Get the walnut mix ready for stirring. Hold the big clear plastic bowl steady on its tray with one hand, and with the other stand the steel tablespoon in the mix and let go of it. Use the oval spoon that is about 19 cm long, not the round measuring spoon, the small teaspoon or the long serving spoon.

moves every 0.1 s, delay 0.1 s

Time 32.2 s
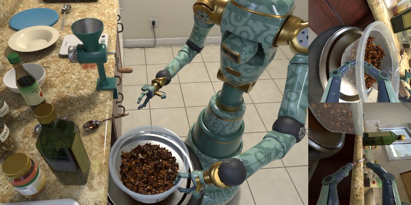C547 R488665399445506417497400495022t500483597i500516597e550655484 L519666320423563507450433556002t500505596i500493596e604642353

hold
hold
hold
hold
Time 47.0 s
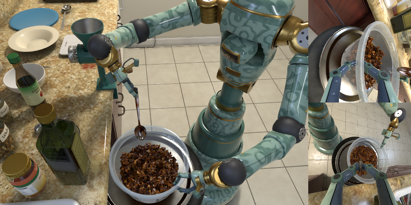C547 R488630372555579473507463407000t500496596i500503595e488612441 L519666320423563507450433556002t500505596i500493596e604642353

R501535502506503497500i500468467
R502530499504503498500
R503525497503502500500
R504521495
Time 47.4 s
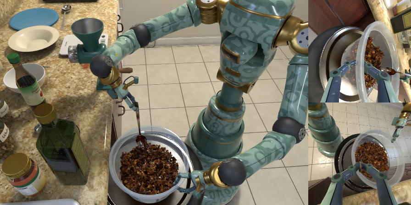C547 R488644372556579476502470405000t500496596i500503595e489617440 L519666320423563507450434556002t500505596i500493596e604643353

R504518494
R503517494500500500500
R504517494
R504515495
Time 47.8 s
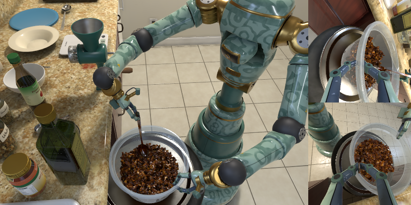C547 R489653368556579476502470405000t500496596i500503595e491620437 L519666320423563507450433556002t500505596i500493596e604643353

R504513495
R503510497
R502506498
Rt500525479i500468468
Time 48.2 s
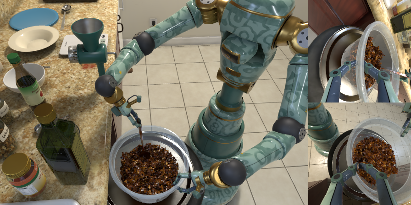C547 R490656367556579476502470405000t500496596i500503595e493622435 L519666320423563507450433556002t500505596i500493596e604643353

hold
hold
hold
hold
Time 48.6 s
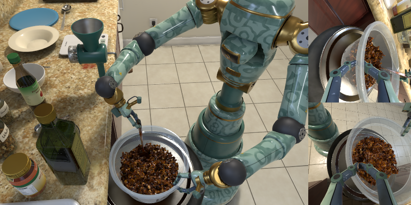C547 R490656367556579476502470405000t500496596i500503595e493622435 L519666320423563507450433556002t500505596i500493596e604643353

hold
hold
hold
hold
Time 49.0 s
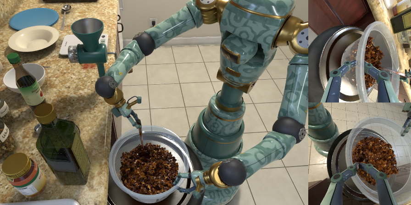C547 R490656367556579476502470405000t500496596i500503595e493622435 L519666320423563507450433556002t500505596i500493596e604643353

hold
hold
hold
Rt500524481i500470473
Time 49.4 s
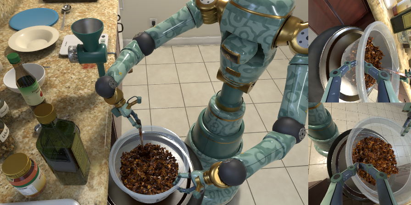C547 R490656367556579476502470405000t500496596i500503595e493622435 L519666320423563507450433556002t500505596i500493596e604643353

Rt500512493i500484490
Rt500499500i500500501
Rt500497500i500502500
Rt500496500i500504500
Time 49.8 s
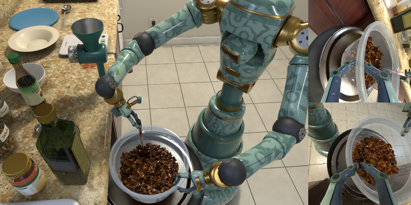C547 R490656367556579476502470405001t500493597i500505596e493622435 L519666320423563507450433556002t500505596i500493596e604643353

Rt500488499i500513500
hold
Rt500493500i500509501
hold
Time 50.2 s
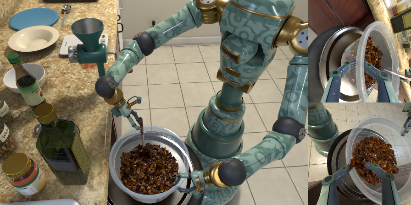C547 R490656367556579476502470405023t500482596i500516596e493622435 L519666320423563507450433556002t500505596i500493596e604643353

hold
hold
R501497502
R499494503
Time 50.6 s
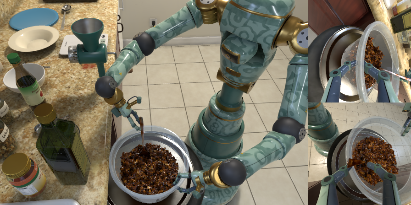C547 R490656367556579476502470405024t500482597i500517597e492622435 L519666320423563507450433556002t500505596i500493596e604643353

R497488505
R495483506
R494477506
R494472505
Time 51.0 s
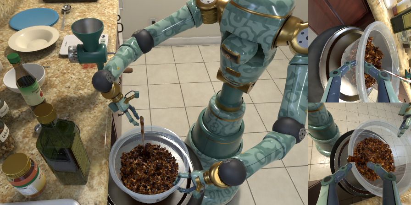C547 R487649369556579476502470405024t500482597i500517597e491619436 L519666320423563507450433556002t500505596i500493596e604643353

R496467503
R497463501
R498468500
R499477499
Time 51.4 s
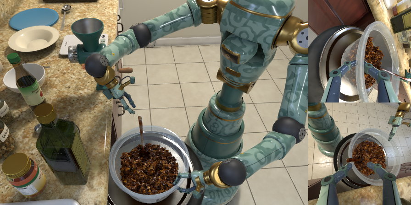C547 R485635369556579476502470405024t500482597i500517597e489612436 L519666320423563507450433556002t500505596i500493596e604643353

R500487500
hold
R502499501
hold
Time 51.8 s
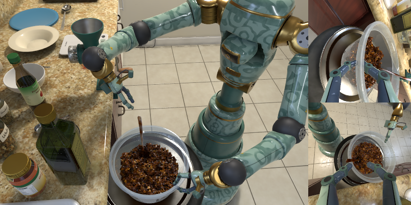C547 R485632369556579476502470405024t500482597i500517597e489611435 L519666320423563507450433556002t500505596i500493596e604643353

hold
hold
hold
hold
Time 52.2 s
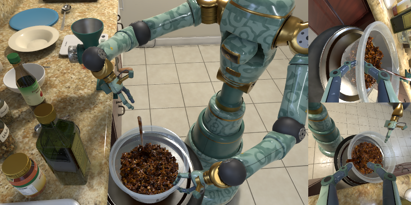C547 R485632369556579476502470405024t500482597i500517597e489611435 L519666320423563507450433556002t500505596i500493596e604643353

R502499502
hold
hold
hold
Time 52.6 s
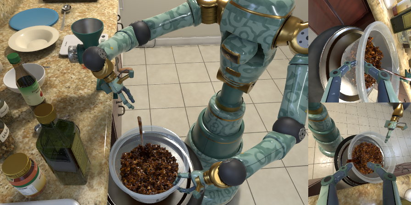C547 R485632369556579476502470405024t500482597i500517597e489611435 L519666320423563507450433556002t500505596i500493596e604643353

hold
hold
hold
Lt500493497i500513494
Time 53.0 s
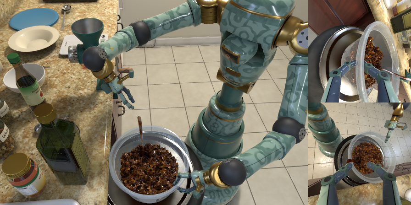C547 R485632369556579476502470405024t500482597i500517597e489611435 L519666320423563507450433556002t500505596i500493596e604643353

Lt500498499i500504498
Lt500501500i500499500
Lt500503500i500497500
Lt500506500i500495500
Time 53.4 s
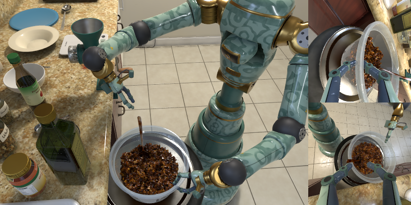C547 R485632369556579476502470405024t500482597i500517597e489611435 L519666320423563507451433556006t500507596i500491597e604643353

Lt500514500i500487500
Lt500512500i500490500
Lt500507500
hold
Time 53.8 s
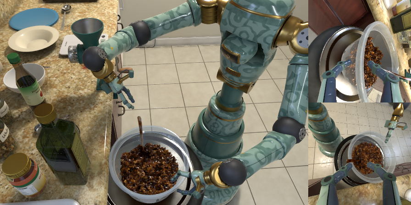C547 R485632369556579476502470405024t500482597i500517597e489611435 L519666320423563507451433556029t500520596i500480597e604643353

hold
L502499501
L503496501
L505492500
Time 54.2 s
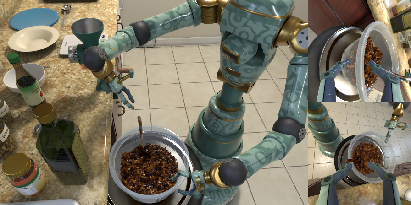C547 R485632369556579476502470405024t500482597i500517597e489611435 L519666320423563507451433556030t500520596i500480597e605643353

L508487500
L511481500
L515477500
L519474499
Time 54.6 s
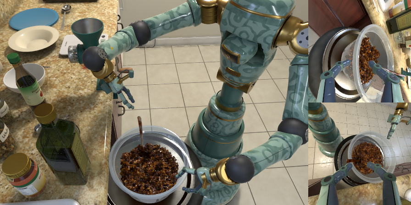C547 R485632369556579476502470405024t500482597i500517597e489611435 L524658319423563507451433556030t500520596i500480597e609641351

L522471499e514495495
L522472499
L518479500
L512486500
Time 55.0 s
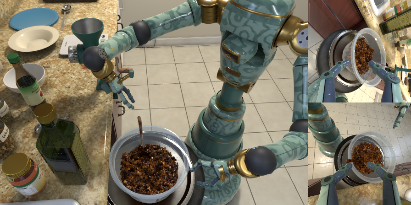C547 R485632369556579476502470405024t500482597i500517597e489611435 L533647318423563507451433556030t500520596i500480597e616639349

L506492500
hold
hold
hold
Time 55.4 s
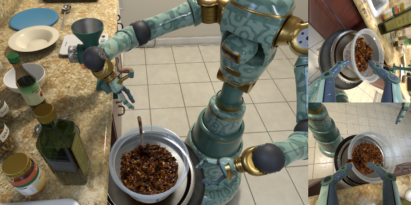C547 R485632369556579476502470405024t500482597i500517597e489611435 L534645318423563507451433556030t500520596i500480597e617639349

hold
hold
hold
hold
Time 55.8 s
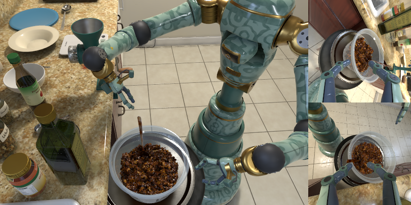C547 R485632369556579476502470405024t500482597i500517597e489611435 L534645318423563507451433556030t500520596i500480597e617639349

hold
hold
hold
hold
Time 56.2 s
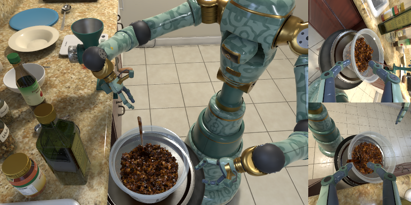C547 R485632369556579476502470405024t500482597i500517597e489611435 L534645318423563507451433556030t500520596i500480597e617639349

hold
hold
hold
hold
